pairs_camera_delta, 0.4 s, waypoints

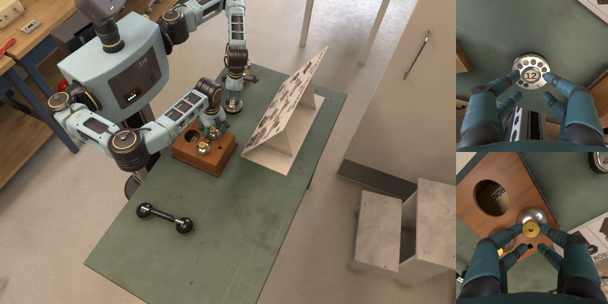R -48 -71 1201, 5 53 85, 87 -44 23, 23, tips 19 -20 131, 19 18 132, -19 16 131, -19 -15 131. L 17 -220 1341, -7 53 85, -5 85 -53, 34, tips 18 25 131, 19 -25 131, -19 -25 131, -19 25 131. Base. Camera 1953, -5 -53 -85

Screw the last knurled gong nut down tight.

R: position x=-18 y=+1 z=+0 rotation rx=+2.8 ry=+29.5 rz=+47.5 grip=-19 thumb thumb_x=+0 thumb_y=+19 thumb_z=-7 index index_x=+0 index_y=-25 index_z=-11 middle middle_x=+0 middle_y=-22 middle_z=-11 ring ring_x=+0 ring_y=+22 ring_z=-11 | L: position x=+0 y=+0 z=+0 thumb thumb_x=+0 thumb_y=+0 thumb_z=+0 index index_x=+0 index_y=+0 index_z=+0 middle middle_x=+0 middle_y=+0 middle_z=+0 ring ring_x=+0 ring_y=+0 ring_z=+0 | base forward=+0 left=+0 turn_left=+0.0
